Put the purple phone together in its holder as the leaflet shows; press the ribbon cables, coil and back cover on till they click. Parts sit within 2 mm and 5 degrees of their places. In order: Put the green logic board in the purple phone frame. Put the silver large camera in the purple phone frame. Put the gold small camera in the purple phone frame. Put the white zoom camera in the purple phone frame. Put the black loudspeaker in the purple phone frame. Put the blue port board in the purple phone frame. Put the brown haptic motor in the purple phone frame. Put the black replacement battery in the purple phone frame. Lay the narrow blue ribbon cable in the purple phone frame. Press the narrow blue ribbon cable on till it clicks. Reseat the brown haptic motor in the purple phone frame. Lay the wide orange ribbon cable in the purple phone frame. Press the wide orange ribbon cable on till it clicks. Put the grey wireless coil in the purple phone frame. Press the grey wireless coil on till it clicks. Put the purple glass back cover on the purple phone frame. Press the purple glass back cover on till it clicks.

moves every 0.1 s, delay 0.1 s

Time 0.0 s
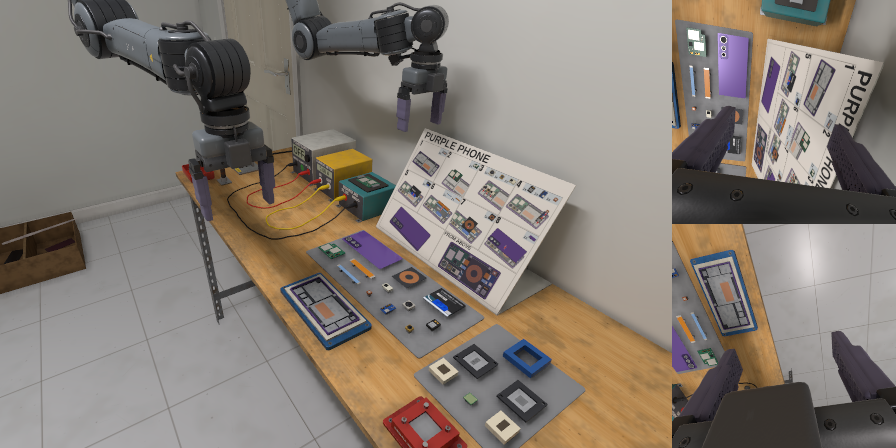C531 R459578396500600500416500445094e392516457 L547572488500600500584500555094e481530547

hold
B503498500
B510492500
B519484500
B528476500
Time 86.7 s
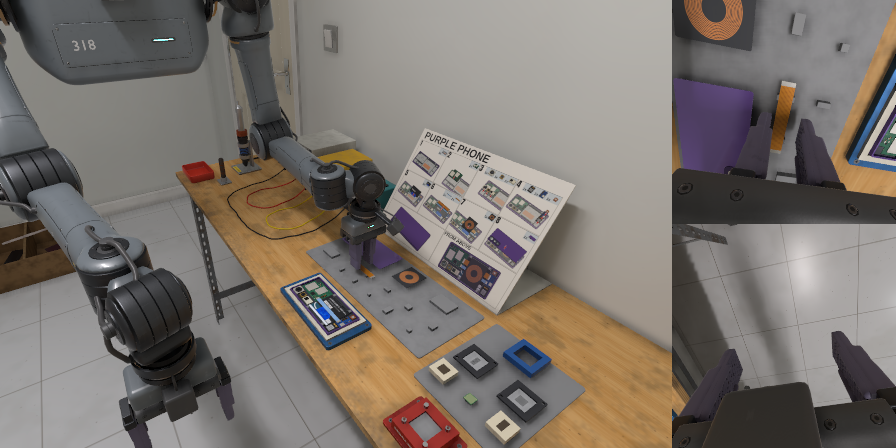C531 R451627330500600500416500445094e384565391 L513643445499600501418499442027e455583499

hold
hold
hold
hold
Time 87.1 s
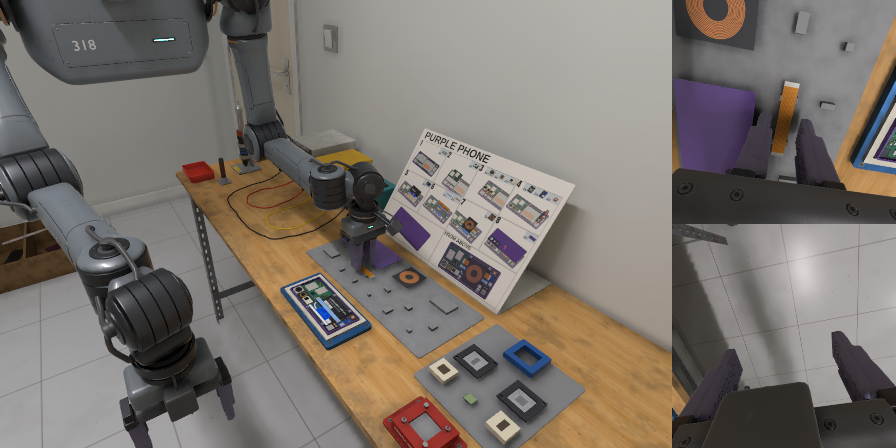C531 R451627330500600500416500445094e384565391 L513643445500600500418500442027e452584497

L500503500
L501506500
L500507500
L499506500
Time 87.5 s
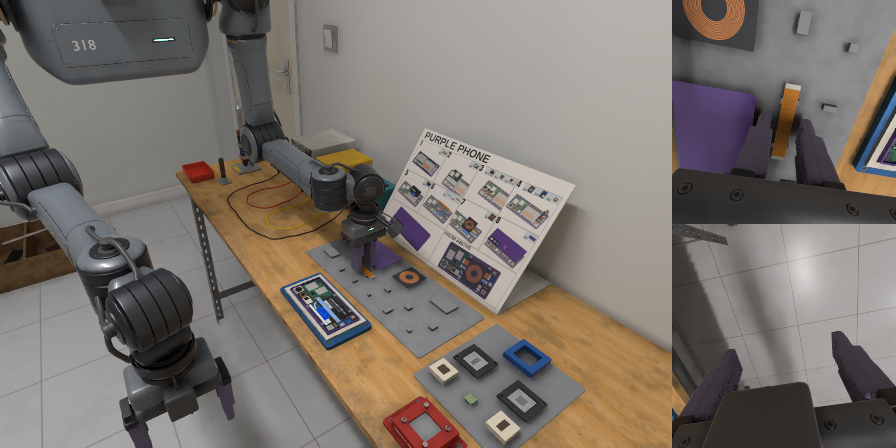C531 R451627330500600500416500445094e384565391 L514645445500600500418500443027e451584496

hold
L500501500
hold
L500500499500500500484
hold
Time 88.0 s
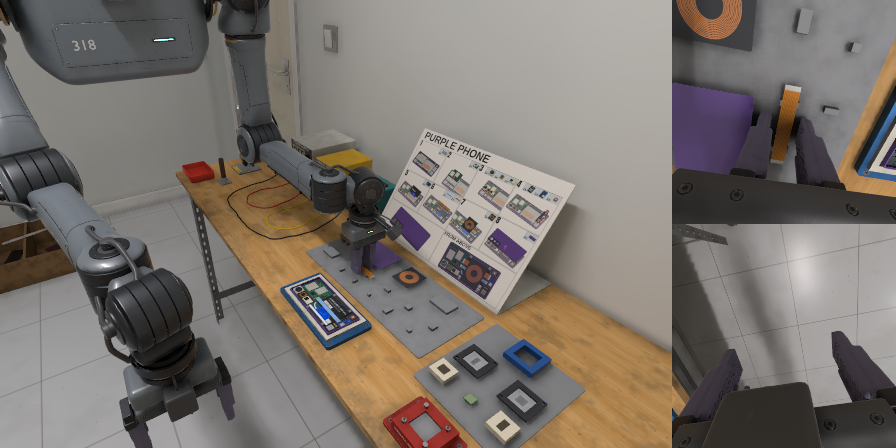C531 R451627330500600500416500445094e384565391 L513646445500600500418500442027e449584494

L500500500
hold
hold
hold
hold
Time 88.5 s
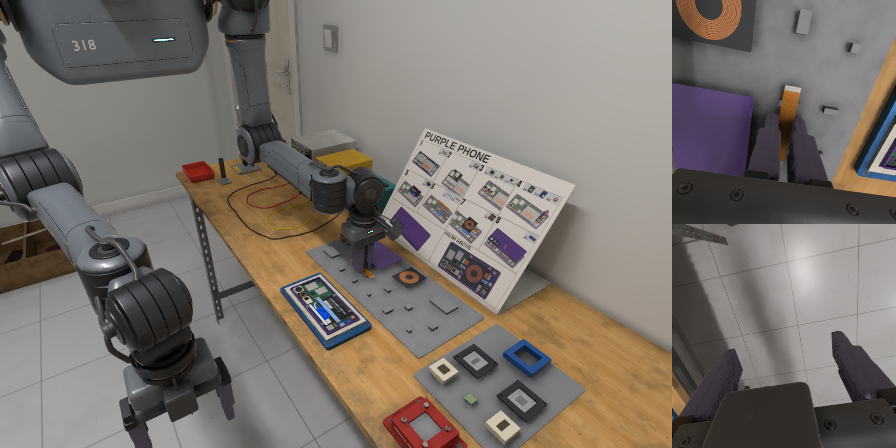C531 R451627330500600500416500445094e384565391 L513646445500600500418500442013e449584494

L500500500500500500497
L500500500500500500497
L500500500500500500497
L500500500500500500497
L500497499500500500497
L499492498500500500497
L496487491500500500497
L491483480500500500497e521498512
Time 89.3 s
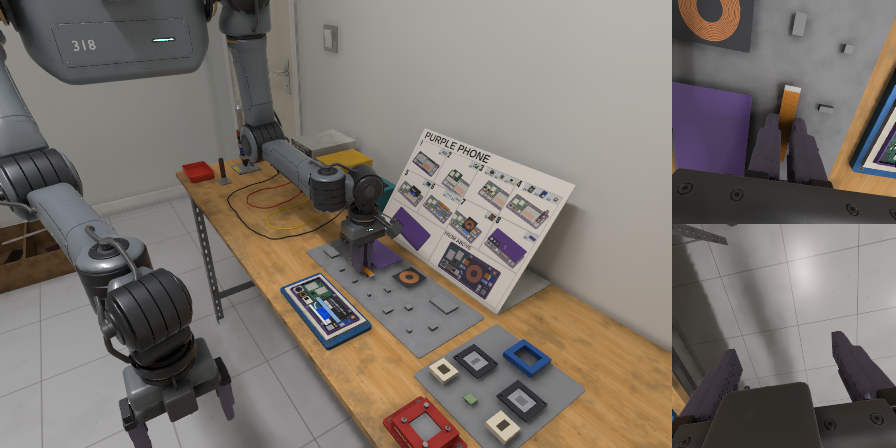C531 R451627330500600500416500445094e384565391 L513644444500600500418500442013e451584496

L485484469500500500497e521498504
L480488460500501500497e519498491
L477494454500501501497e513499479
L477499452500501501497e505499470
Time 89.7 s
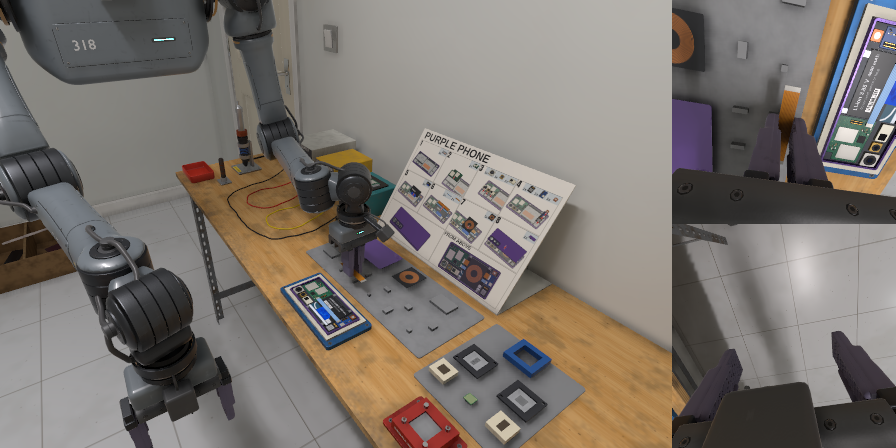C531 R451627330500600500416500445094e384565391 L506638429500600500418500443013e460583497

L479504457499501500497e496499467
L483508466499500500497e488499470
L488510477500500500497
L494510488500501500497
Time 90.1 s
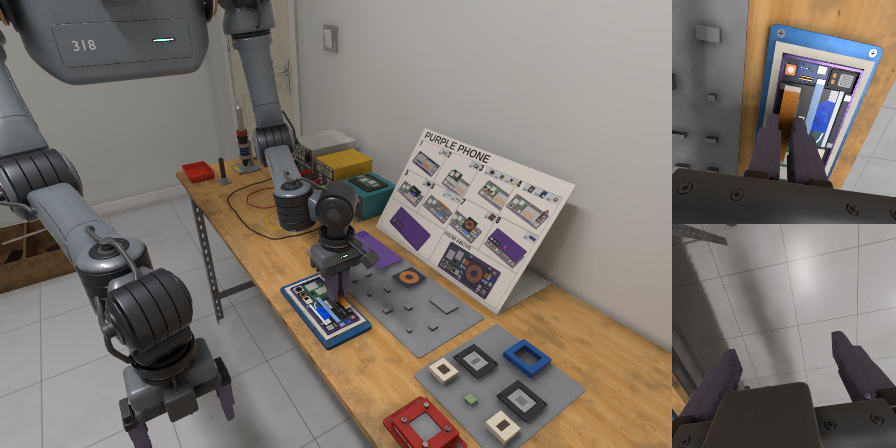C531 R451627330500600500416500445094e384565391 L498641412500600500417500444013e460582484

L498507496
hold
hold
hold
hold
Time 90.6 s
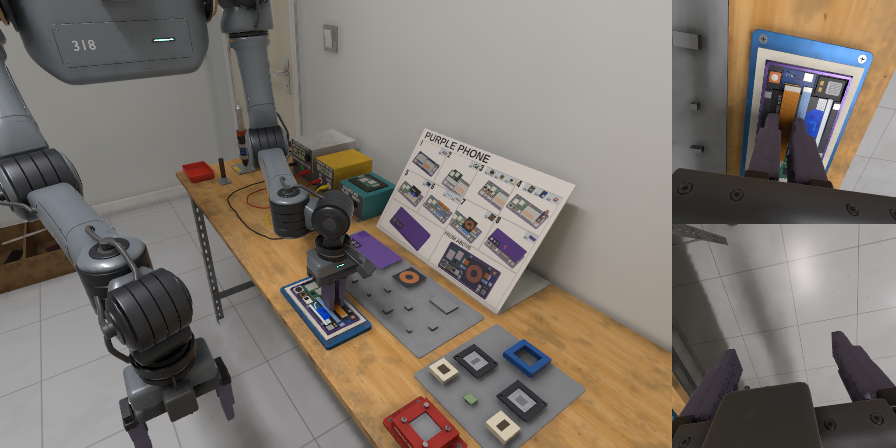C531 R451627330500600500416500445094e384565391 L497643410500600500417500444013e456582480

hold
L500502500
L500503500
L499503500
L500502500500500500510
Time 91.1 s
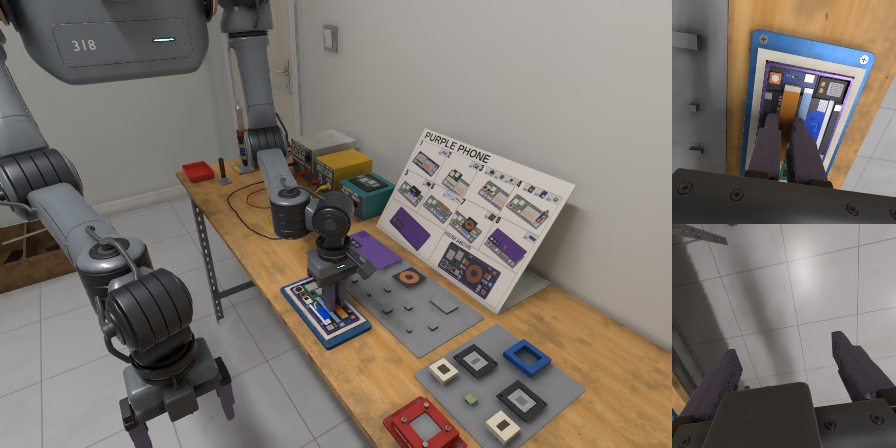C531 R451627330500600500416500445094e384565391 L497644410500600500417500444013e455582479

L500501500500500500506
hold
hold
hold
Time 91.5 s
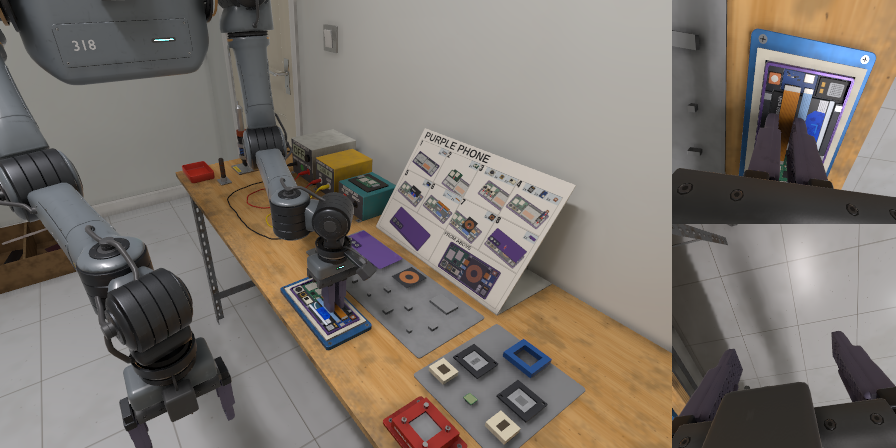C531 R451627330500600500416500445094e384565391 L497644410500600500417500444014e455582479

hold
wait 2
L500498501
L500496501500500500481
L500497500
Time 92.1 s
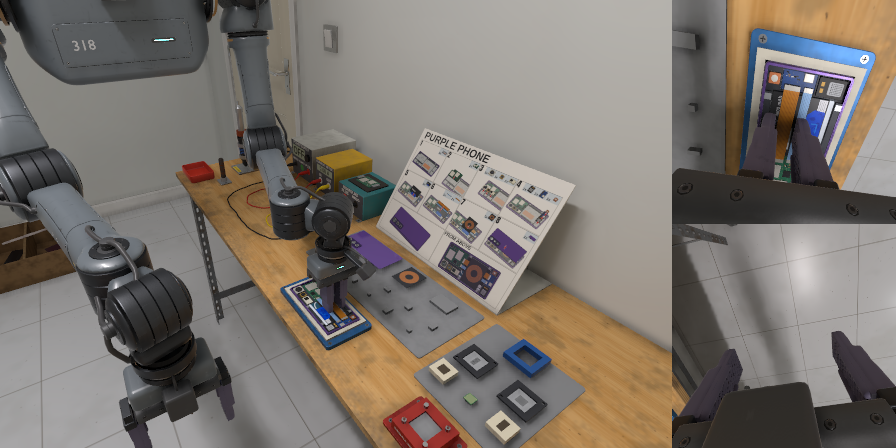C531 R451627330500600500416500445094e384565391 L497644410500600500417500444019e455582479

hold
hold
hold
hold
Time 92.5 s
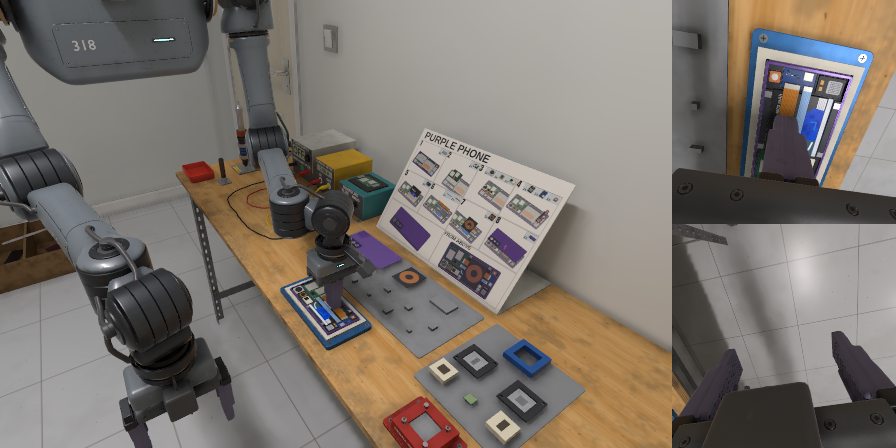C531 R451627330500600500416500445094e384565391 L497643410500600500417500444000e456582480

hold
L500502500
L500504500
L500504500
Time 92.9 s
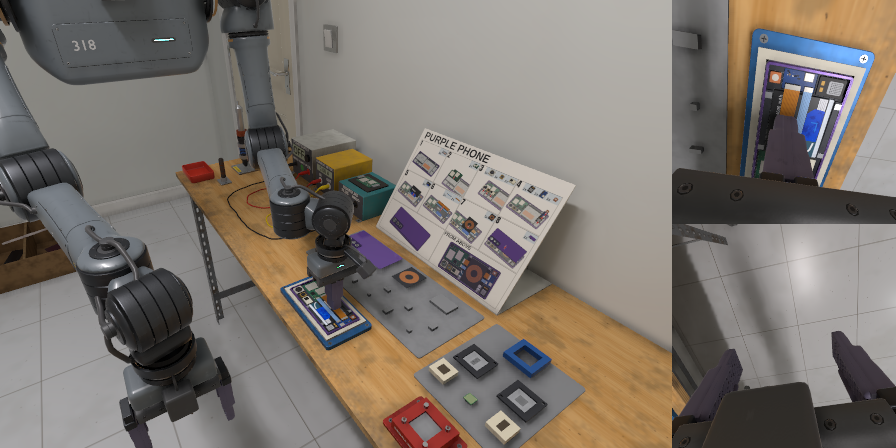C531 R451627330500600500416500445094e384565391 L497644410500600500417500444000e456582479

L500503500
L500504500
hold
L500504500
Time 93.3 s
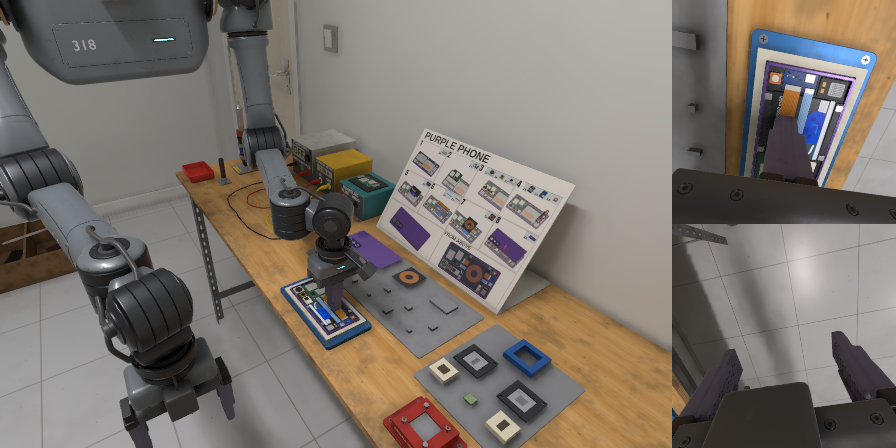C531 R451627330500600500416500445094e384565391 L497644410500600500417500444000e455582479

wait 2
L503498502500504500500
L506493504500508500540
L511490506500513500540
L515490509500517500540
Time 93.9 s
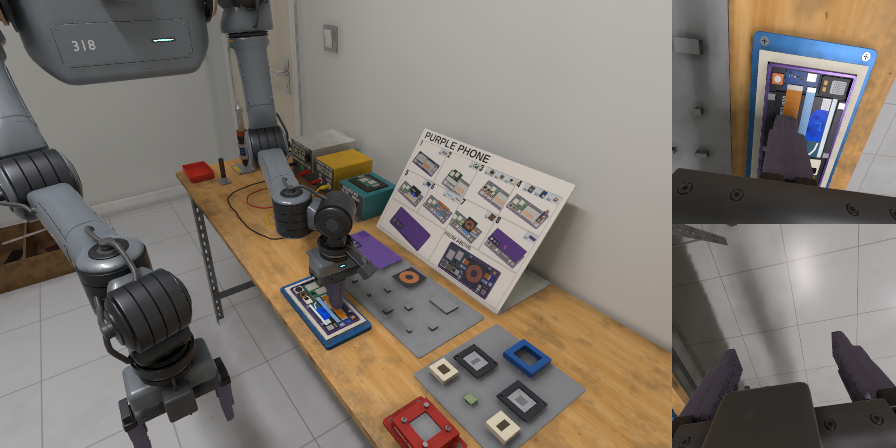C531 R451627330500600500416500445094e384565391 L499643410500600500414500449000e456582480

L517493511500518500540
L518495511500518500540
L518496510500518500534
L519496511500518500500
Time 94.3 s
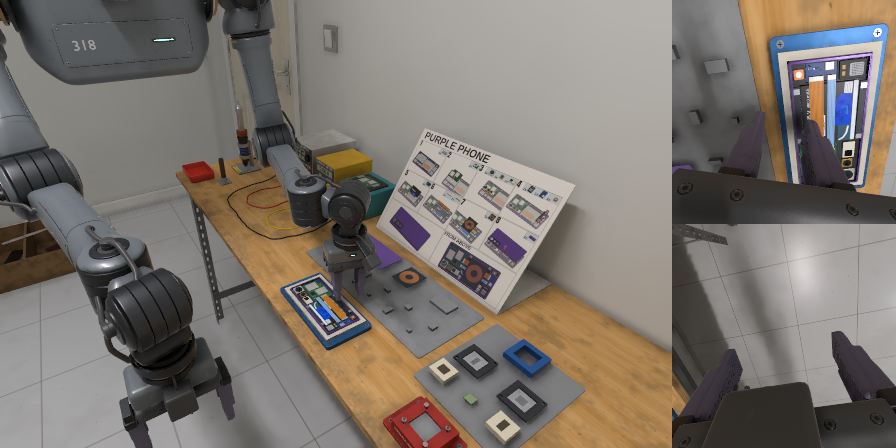C531 R451627330500600500416500445094e384565391 L506640415500600500403500474045e460583485

L519498512500518500500
L519499511500518500500
L519499511499518500500
L519499511499517500500
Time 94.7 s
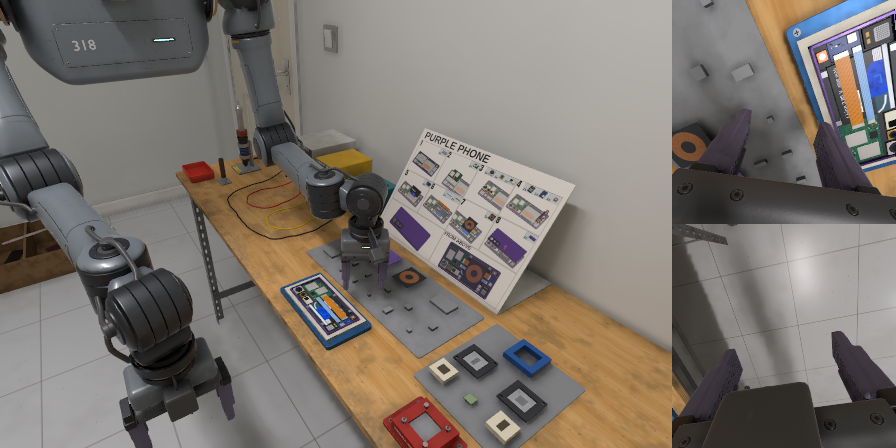C531 R451627330500600500416500445094e384565391 L514638420500600501400500502064e460583487

L518500511500517500500
L519501511500518500500
L519501510500518500500
L519501510500518500500
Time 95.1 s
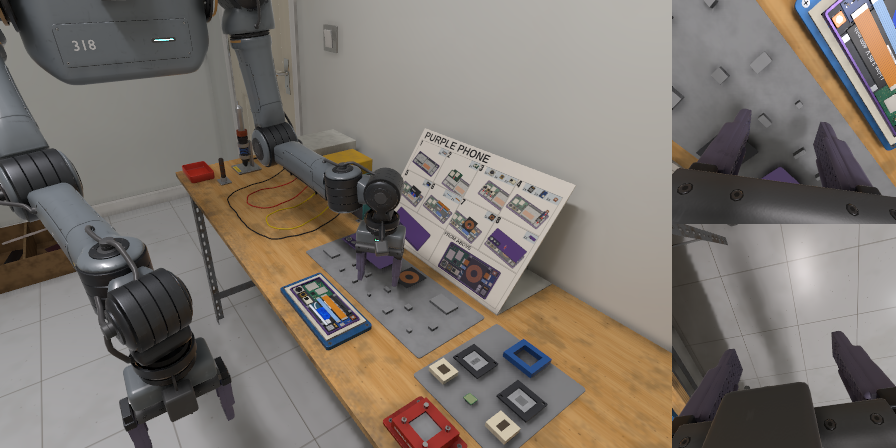C531 R451627330500600500416500445094e384565391 L522638426499600500404500530064e460583487

L519502511500518499500
L519503512500518499500
L518503512500518500500
L518503511500517500500
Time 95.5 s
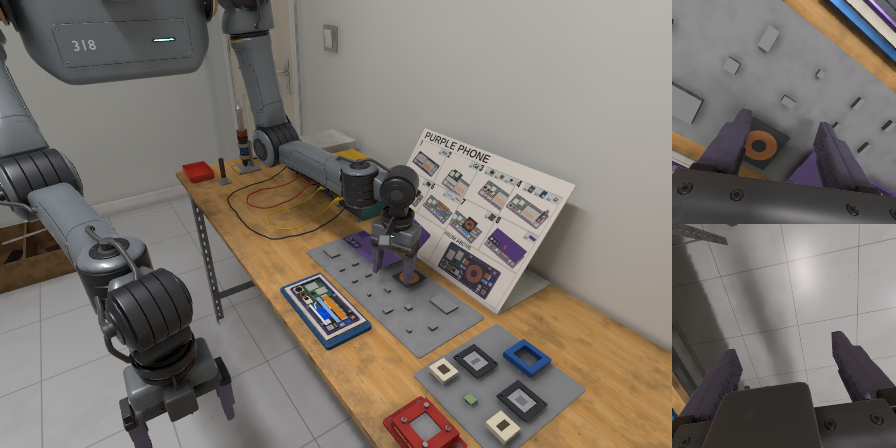C531 R451627330500600500416500445094e384565391 L531639431500600500417500555064e461583486

L519505510500517500500
L518507510500517500500
L512507508500514500500
L507507504500510500500
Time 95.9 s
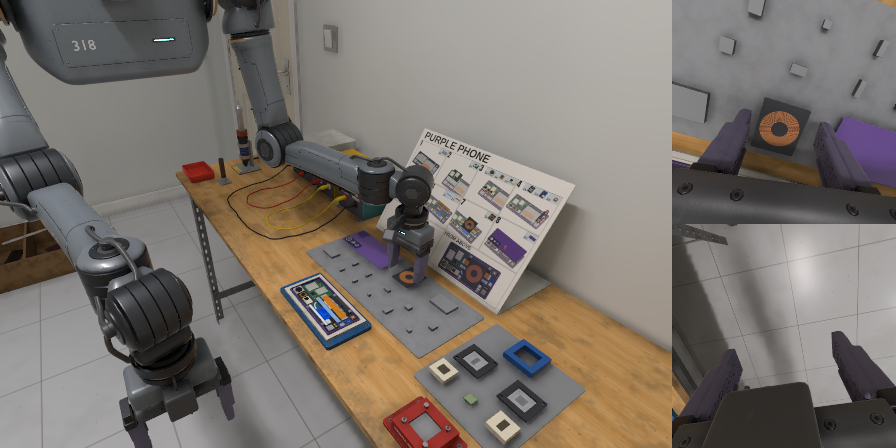C531 R451627330500600500416500445094e384565391 L539642436499600500435500576064e463582484

L503505501500505500500
L501501500
hold
hold
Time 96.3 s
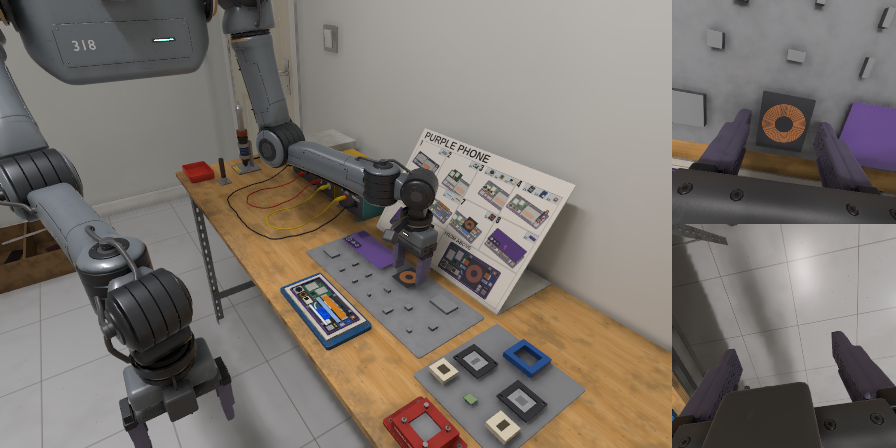C531 R451627330500600500416500445094e384565391 L540643437499600500442500581064e464582483

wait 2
L500503500
L500506500
L500507500500501500500
L500506500
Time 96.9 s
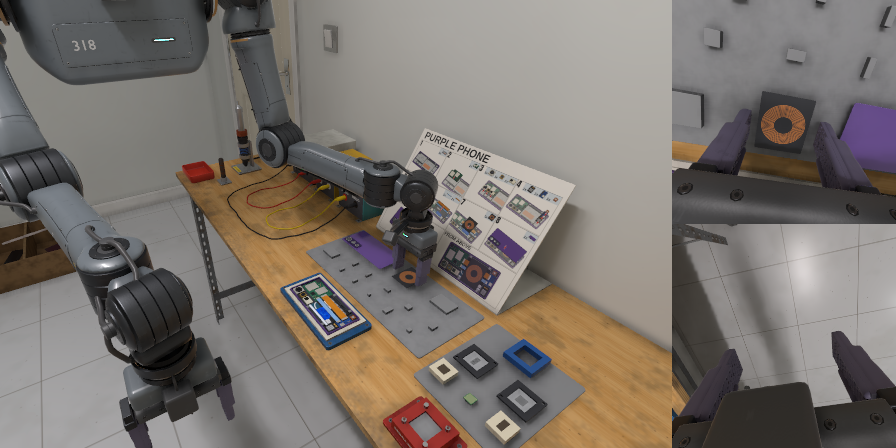C531 R451627330500600500416500445094e384565391 L540645437499600500442500581064e464582483

hold
hold
L500500500500500500484
hold
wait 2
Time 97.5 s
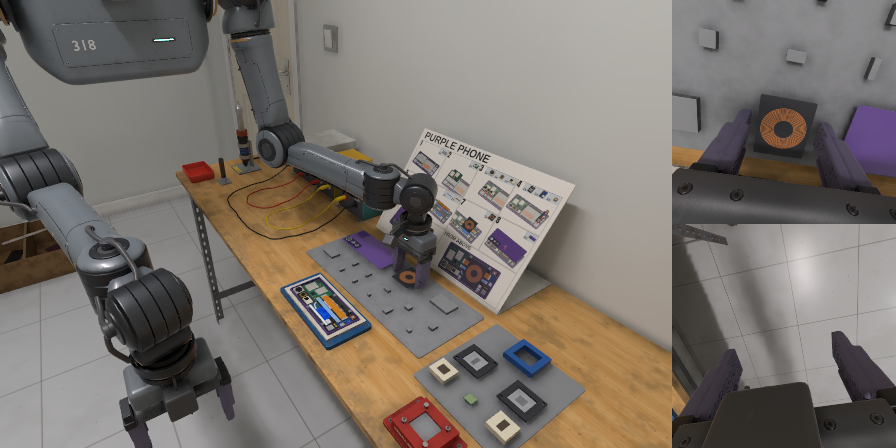C531 R451627330500600500416500445094e384565391 L540646437499600500442500582064e464582483

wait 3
L500500500500500500496
hold
hold
L499496499
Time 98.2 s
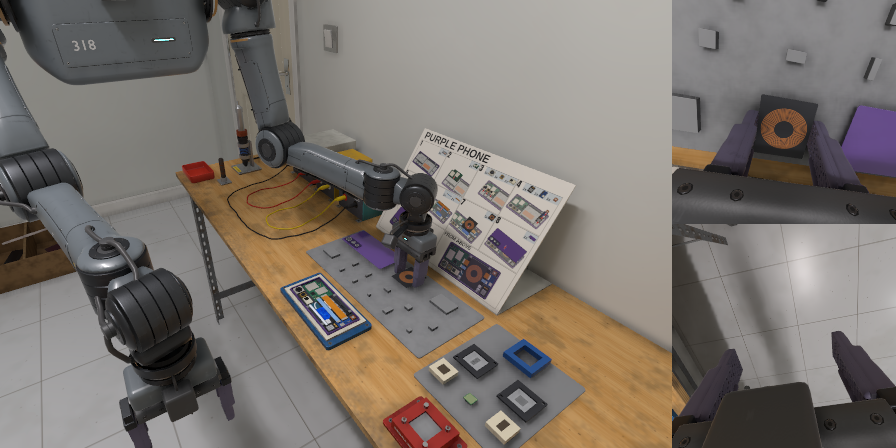C531 R451627330500600500416500445094e384565391 L540646437499600500442500582051e464582483

L496491497
L487487493
L478485487
L469487482
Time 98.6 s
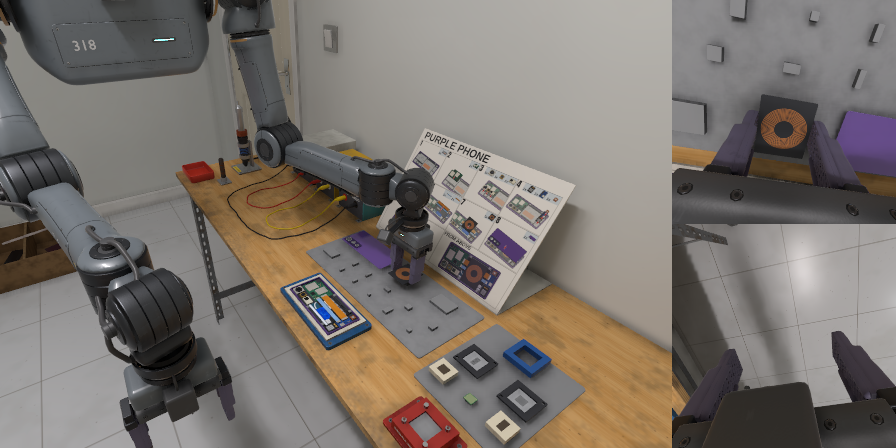C531 R451627330500600500416500445094e384565391 L537642435500600500442500582051e462582484

L464490479500501500500
L462493477
L461496477
L461499476
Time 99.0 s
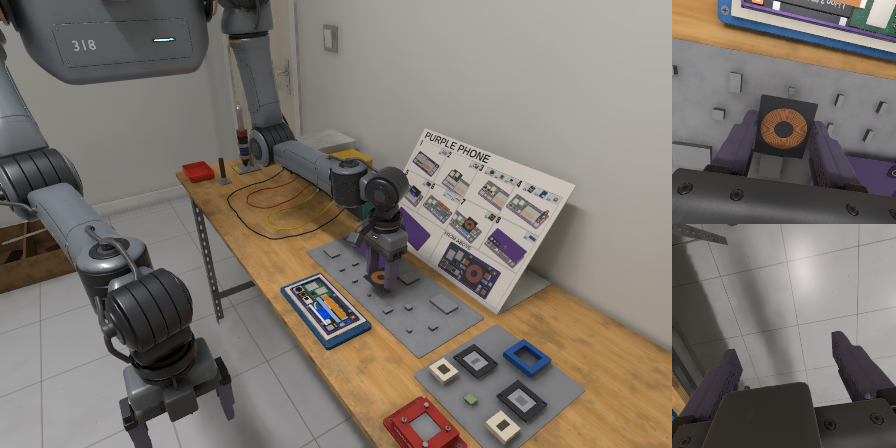C531 R451627330500600500416500445094e384565391 L521638425500600500443500582051e458583488

L461501476
L462502477
L463505478500501500500
L468508481
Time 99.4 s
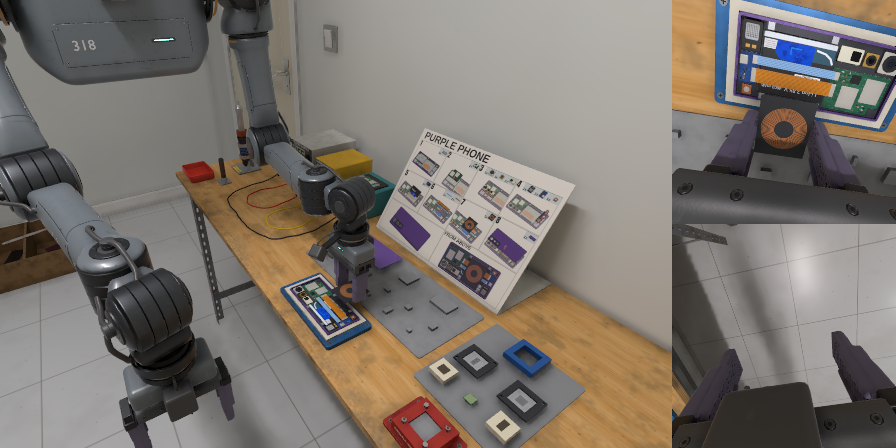C531 R451627330500600500416500445094e384565391 L504638414500600500443500582051e455583488

L476509485
L486508491
L494507496
hold
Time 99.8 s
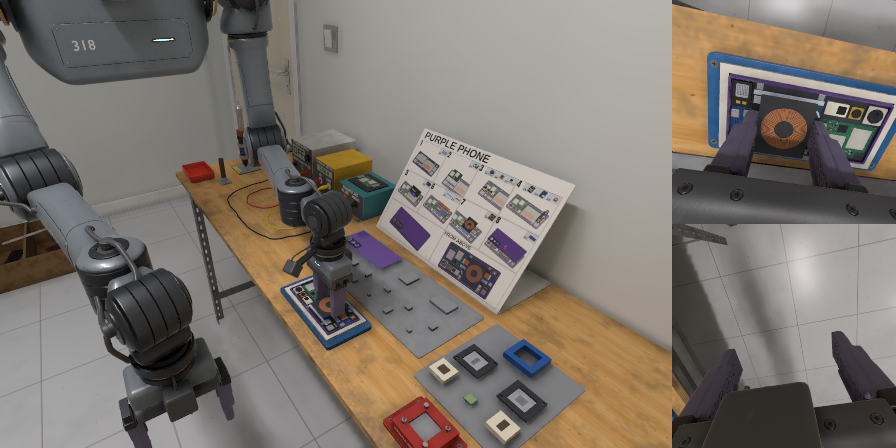C531 R451627330500600500416500445094e384565391 L495642408500600500444500583051e454583486

hold
hold
L500500500
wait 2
L500502500
L499504500
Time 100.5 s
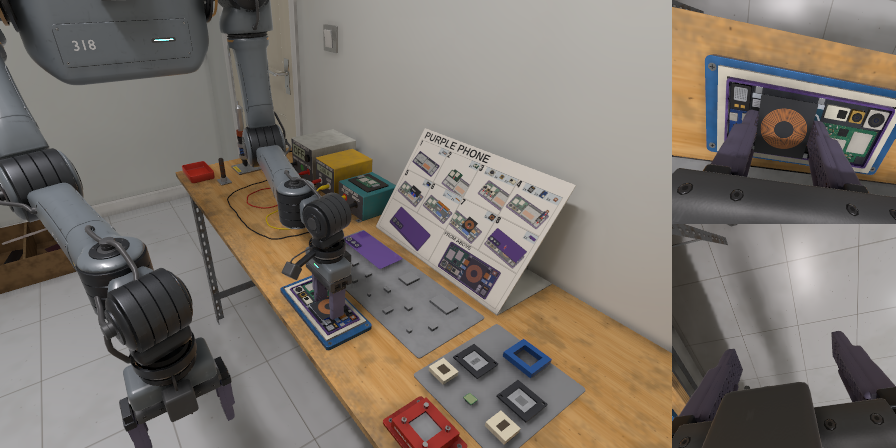C531 R451627330500600500416500445094e384565391 L495643408500600500444500583051e453583486

L499503500
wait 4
L500500500500500500510
L500500500500500500506
hold
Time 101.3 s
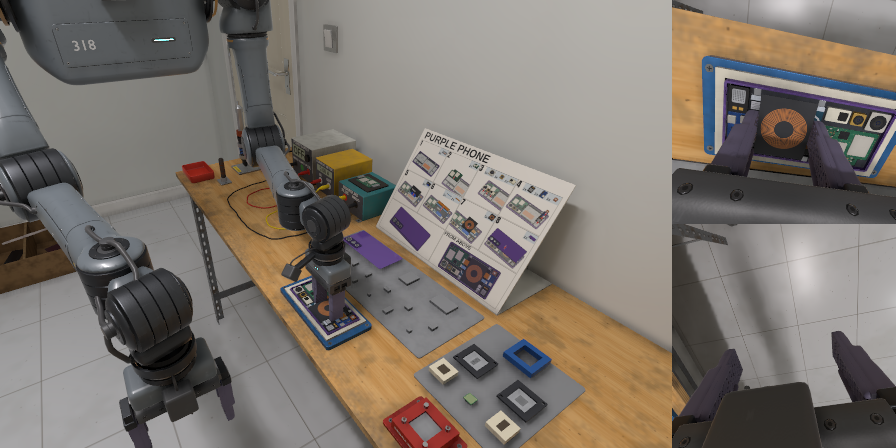C531 R451627330500600500416500445094e384565391 L494644408500600500444500583051e453583486

hold
hold
hold
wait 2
L500497500
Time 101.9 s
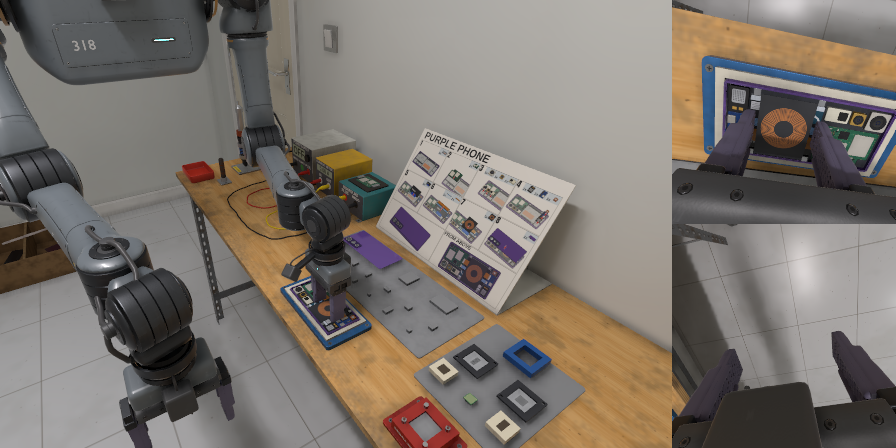C531 R451627330500600500416500445094e384565391 L494644408500600500444500583057e453583486

L501495500500500500463
hold
hold
hold
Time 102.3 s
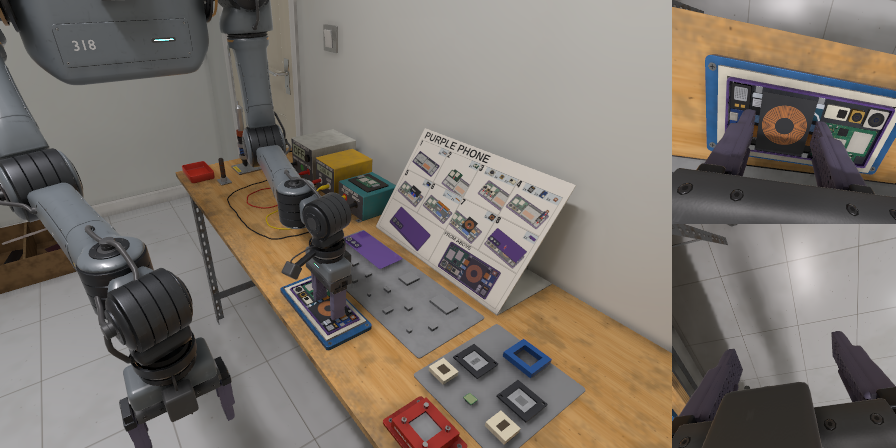C531 R451627330500600500416500445094e384565391 L495643408500600500444500583052e453583486

hold
hold
hold
L500502500
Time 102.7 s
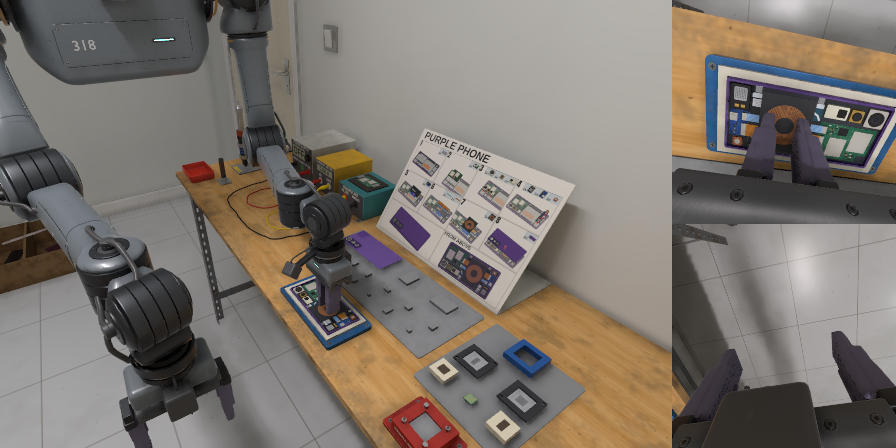C531 R451627330500600500416500445094e384565391 L495643408500600500444500583020e453583486

L500504500
L500504500
L500503500
L499504501
L499506501
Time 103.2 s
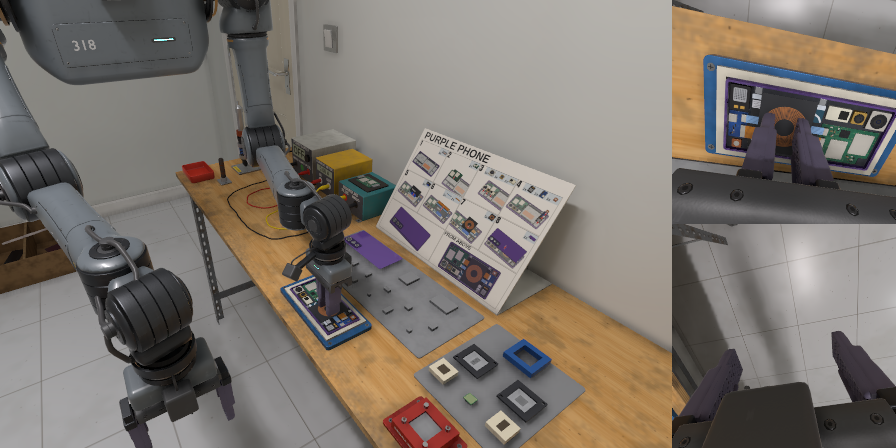C531 R451627330500600500416500445094e384565391 L495644408500600500444500583020e453583486

L499507501
L499508501
hold
hold
L499509501
L499510501
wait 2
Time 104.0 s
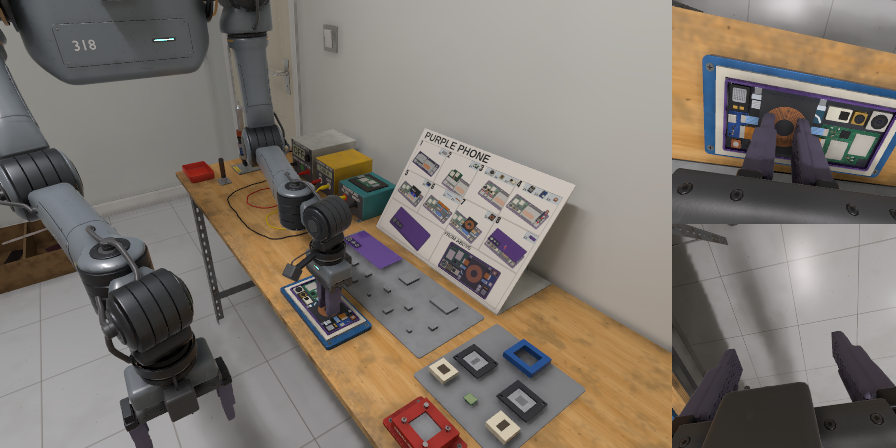C531 R451627330500600500416500445094e384565391 L495644408500600500444500583020e452583486

L501504503500496500500
L502499507500492500540
L506495515500487500540
L510491520500484500540
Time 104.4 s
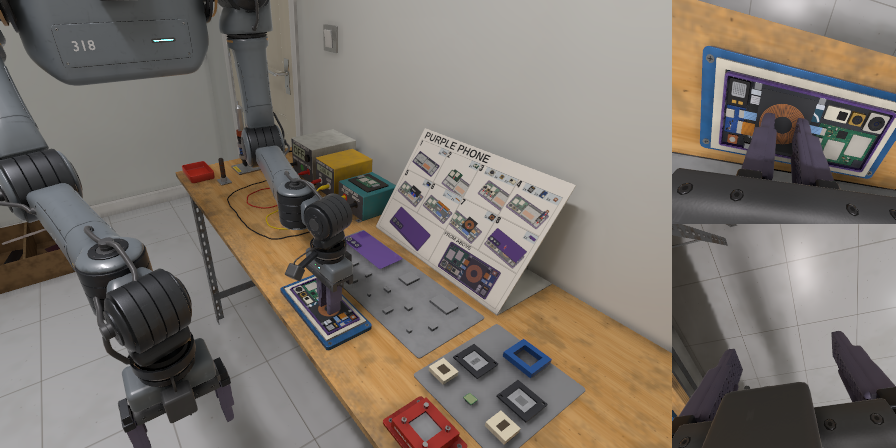C531 R451627330500600500416500445094e384565391 L495643410500600500437500578020e452584487

L511492522500483500540
L510494521500483500540
L509496522500483500537
L511497523500483500500
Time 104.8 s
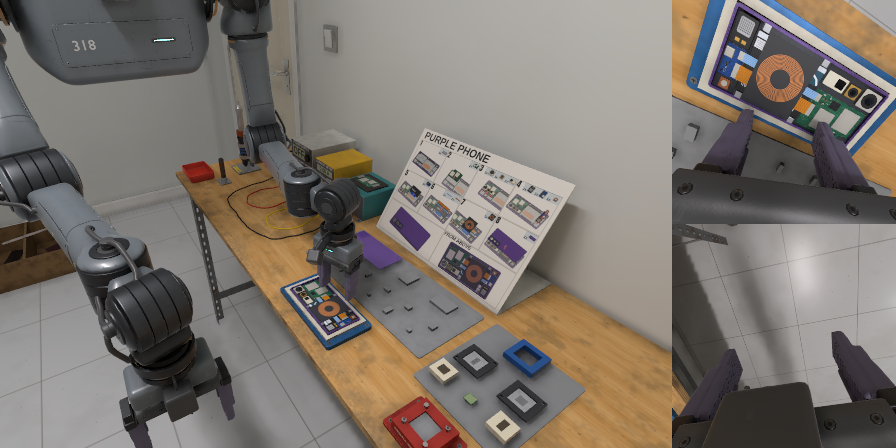C531 R451627330500600500416500445094e385565391 L500640419500600500419500559067e452584493

L511498523501483500500
L510498522501483500500
L510498522500483500500
L511499523500483500500
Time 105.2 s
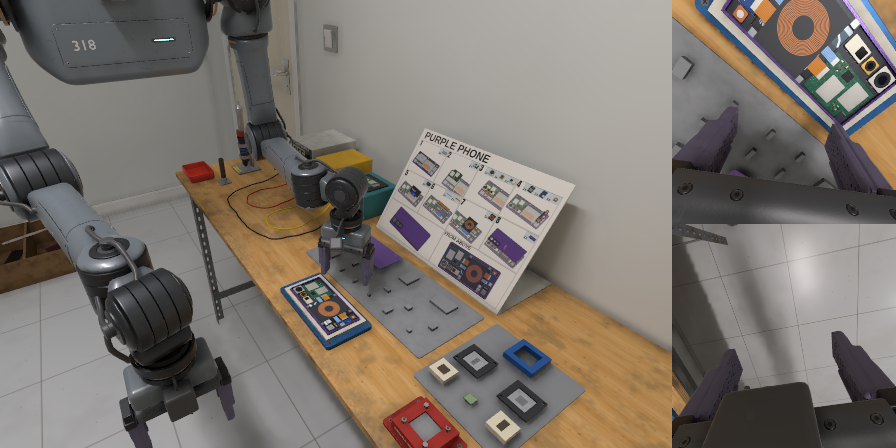C531 R451627330500600500416500445094e384565391 L504639430500600500407500536088e452584498

L510500523500483500500e494499510
L511500522501483500500e494499509
L510500522501483500500e496499508
L510500522500483500500e497499507
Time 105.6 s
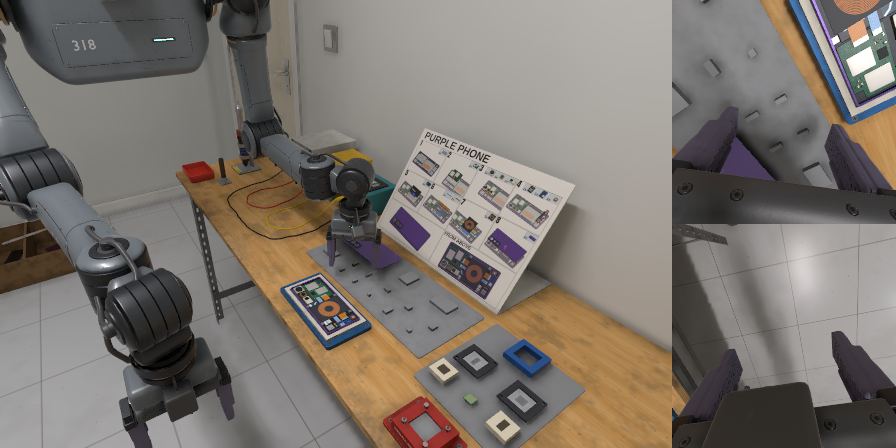C531 R451627330500600500416500445094e384565391 L508639440500600500400500509088e449583502

L511501522500483500500
L510502522500483500500
L510502523500483499500
L511502523501483499500
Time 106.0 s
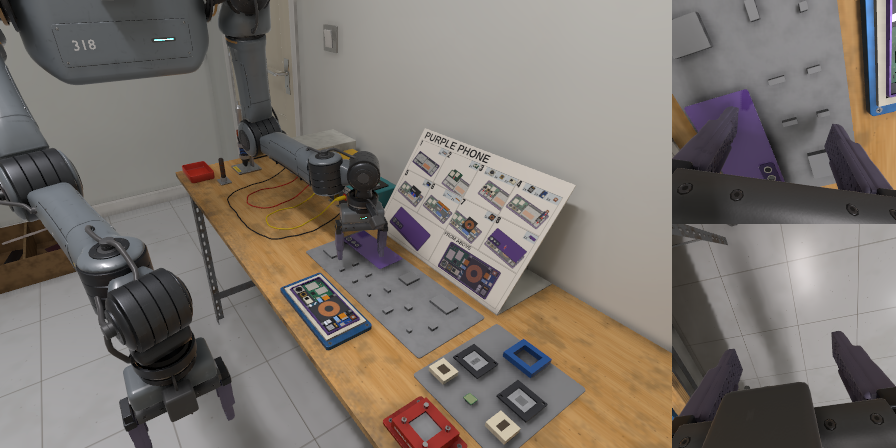C531 R451627330500600500416500445094e384565391 L513639450500600500402499483088e447583505

L511502522501483500500
L511503522500483500500
L510505522500483500500
L509507521500484500500
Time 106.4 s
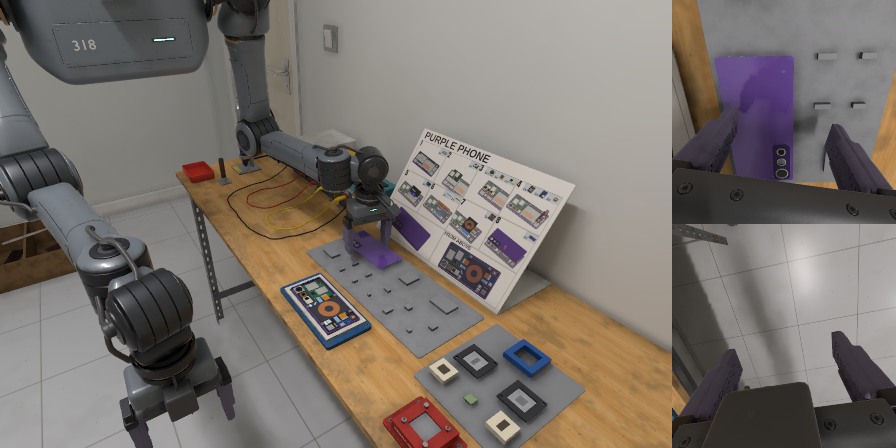C531 R451627330500600500416500445094e384565391 L517640461500600500410500457088e446583505

L508507515500487500500
L504506508500491500500
L502504503501495500500
hold
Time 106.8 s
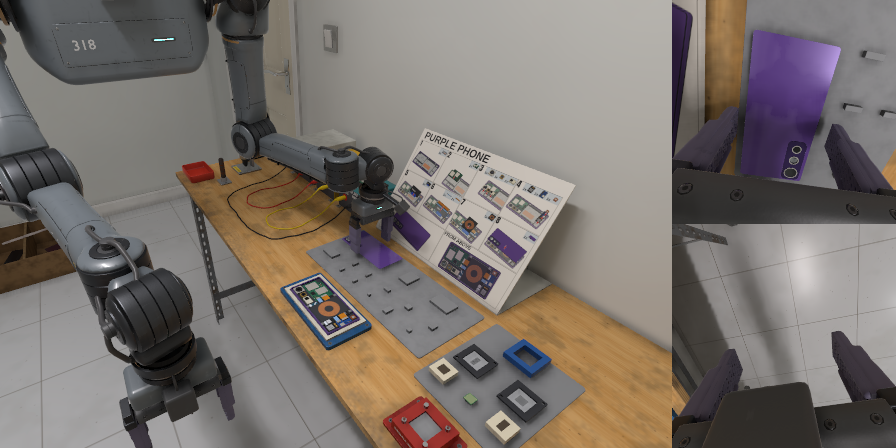C531 R451627330500600500416500445094e384565391 L520643466500600500419499442088e444584502

hold
hold
L500500500
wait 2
L501503500500501500500
